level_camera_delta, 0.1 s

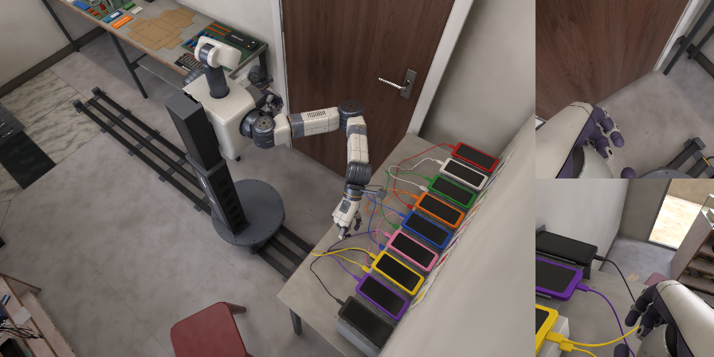R 181 1114 474, 26 92 -28, -74 0 -68, 11, tips 17 29 107, 17 66 108, 6 43 74, -10 40 66, -21 39 59. L -100 1322 1272, -6 74 -67, -76 -46 -45, 14, tips 17 -26 106, 17 -67 108, 7 -43 74, -10 -40 66, -21 -39 60. Base. Camera 2104, -9 84 54, 99 10 0

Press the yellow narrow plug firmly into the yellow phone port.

R471460526500500500499t499500500i500500500m500500500r500500499l500500500 L500500500500500500501t500501501i500500500m500500500r500500500l501500499 B500500500
